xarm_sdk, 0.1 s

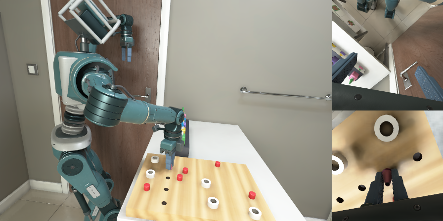R 289 -419 51, 0 0 -100, 79 61 0, 16. L 266 147 427, 0 0 -100, 0 100 0, 110. Base. Camera -46 -980 479, 45 84 -29, 89 -45 7
right.set_servo_cartesian([289.3, -419.1, 50.7, 180.0, -0.2, 127.9])
right.set_gripper_position(126)
left.set_servo_cartesian([265.5, 146.7, 427.3, -179.8, 0.0, -180.0])
left.set_gripper_position(850)
base.move(0.0, 0.0, 0.0)

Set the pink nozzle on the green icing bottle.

right.set_servo_cartesian([289.2, -419.1, 53.2, 180.0, -0.2, 127.9])
right.set_gripper_position(71)
left.set_servo_cartesian([265.6, 146.7, 427.3, -179.8, 0.0, -180.0])
base.move(-0.1, -0.1, 0.0)
